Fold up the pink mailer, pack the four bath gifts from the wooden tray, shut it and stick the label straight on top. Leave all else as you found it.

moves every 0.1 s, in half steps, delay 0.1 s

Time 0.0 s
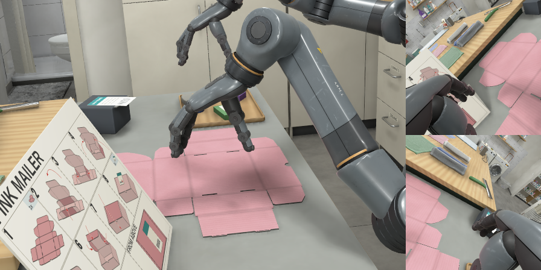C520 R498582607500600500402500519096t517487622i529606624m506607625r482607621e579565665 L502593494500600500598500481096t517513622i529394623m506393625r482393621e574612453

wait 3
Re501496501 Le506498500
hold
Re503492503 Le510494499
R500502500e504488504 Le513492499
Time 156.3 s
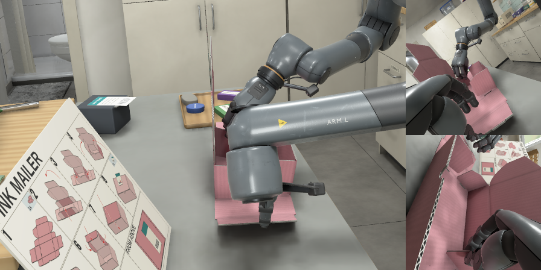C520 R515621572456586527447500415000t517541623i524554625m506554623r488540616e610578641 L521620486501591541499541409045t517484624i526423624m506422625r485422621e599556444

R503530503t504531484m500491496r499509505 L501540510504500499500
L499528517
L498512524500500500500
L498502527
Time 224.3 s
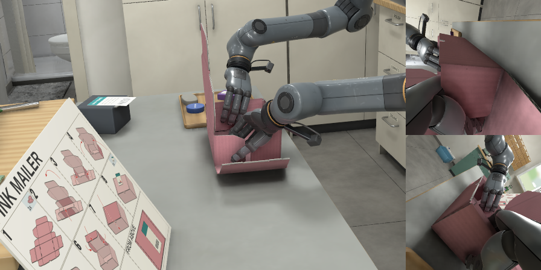C520 R515629623465593484508486401004t517538621i524558623m506559623r486560621e605574689 L513629566431572497505501400000t515462623i524449625m506449623r487450621e612568492

R503502497505504526500t503509497i500495498m500495497r500496498
R499504499i500496499
R497506500500500503500t502511497i500495499m500494498
R499508499t502510498r500497499
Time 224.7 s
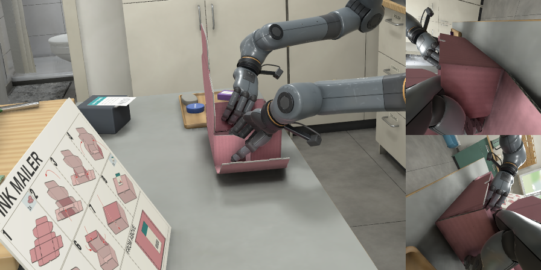C520 R515629623451587488508491401005t517537622i524557623m506559623r486560621e612575688 L513629566431572497505501400000t515462623i524449625m506449623r487450621e612568492

R499510499t501510498r500498499
R497512500i500496499
hold
hold
Rt502509497m500495497
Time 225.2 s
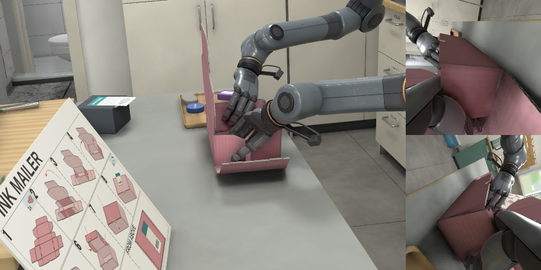C520 R515629623450586488508491401005t517537622i524557624m506558623r486560621e613575688 L513629566431572497505501400000t515462623i524449625m506449623r487450621e612568492

Ri500497499
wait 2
R499510501500502503500
R500512500500502506500
R500512500500500506500
R500510500500500506500
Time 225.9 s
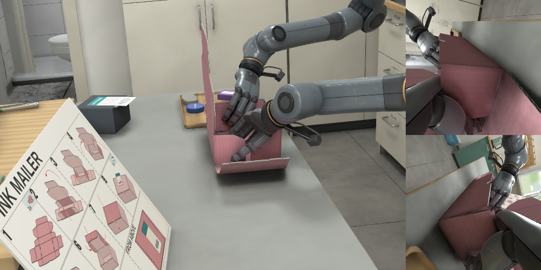C520 R515629623447584488507491401005t517537622i524557624m506558623r486560621e614575688 L513629566431572497505501400000t515462623i524449625m506449623r487450621e612568492

R500510500500502508500
R500510500500502508500
R500512500498500507500
R501512501498500507500
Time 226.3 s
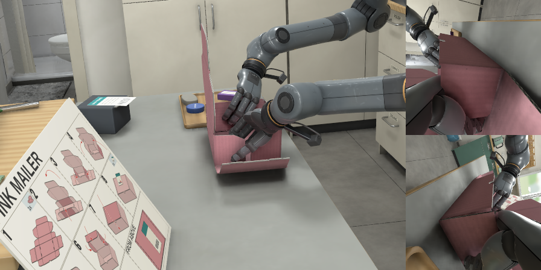C520 R515629623443581489507491401005t517536622i524557624m506558623r486560621e616575688 L513629566431572497505501400000t515462623i524449625m506449623r487450621e612568492

R501512501500500506500
hold
hold
R501512501500500506500
R501514501500500508500
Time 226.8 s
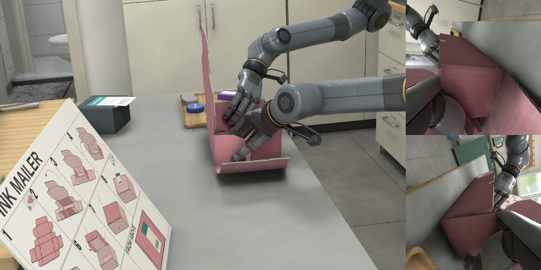C520 R515629623442581489507491401005t517536622i524557624m506558623r486560621e617575688 L513629566431572497505501400000t515462623i524449625m506449623r487450621e612568492

hold
R501516501500498508500
R501516501500498511500
R501518501500500511500m500494497r500498499
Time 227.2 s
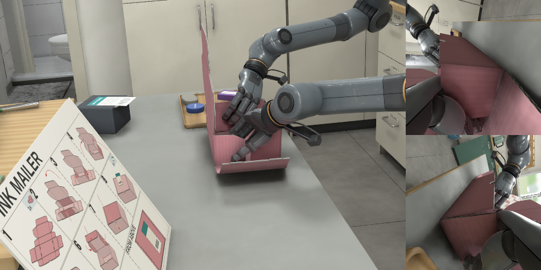C520 R515629623440580489507491401005t517536622i524557624m506558623r486560621e618575688 L513629566431572497505501400000t515462623i524449625m506449623r487450621e612568492

R501518501t500509497
Rt501512496i500494498m500497500
hold
Rt501512496r500499500
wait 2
Lt498504499
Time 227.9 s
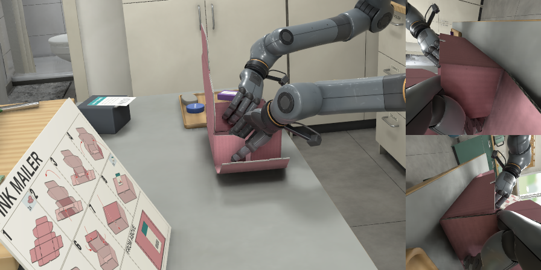C520 R515629623439579490506491401005t518536622i524557624m506559624r486561621e619576687 L513629566431572497505501400000t515462623i524449625m506449623r487450621e612568492

Lt497511499
Lt497510498
Lt497511498
Lt499508497
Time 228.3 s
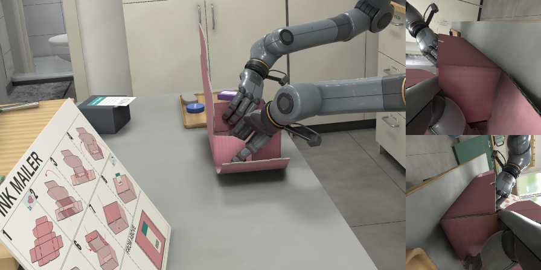C520 R515629623439579490506491401005t518536622i524557624m506559624r486561621e619576687 L513630566432573497505500400001t511476622i523461619m506455620r487454619e612568492

Lt500504499
hold
Lt502488502
Lt503487502
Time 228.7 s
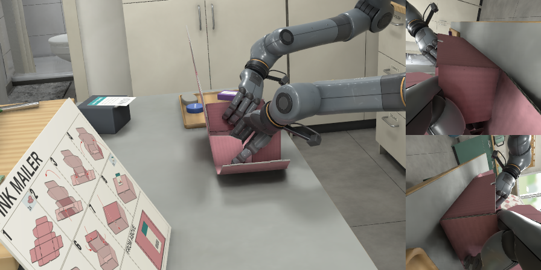C520 R515629623439579490506491401005t517536622i524557624m506559624r486561621e619576687 L513630566433574497505500400004t511482621i522466616m506456619r487454619e611567492

hold
Lt502491500i500503498
Lt502493500
Rt501515494i499493497m500496498r500497499
